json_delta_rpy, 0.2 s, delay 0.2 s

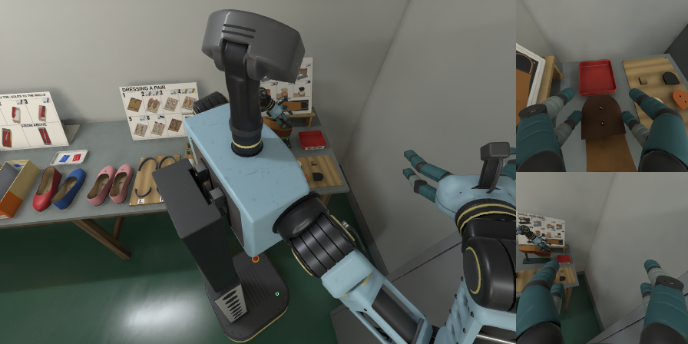R 297 -276 677, 80 53 -29, 60 -72 34, 112, tips 19 -66 131, 19 66 131, -19 66 131, -19 -66 131. L 552 438 172, 62 -40 -68, -54 -84 0, 73, tips 19 44 131, 19 -45 131, -19 -37 132, -19 37 131. Base. Camera -118 -312 975, 33 53 -78, 84 -54 0

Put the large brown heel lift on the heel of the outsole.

{"left": {"position": {"x": 0.0, "y": 0.2, "z": -1.1}, "grip": 0.66}}
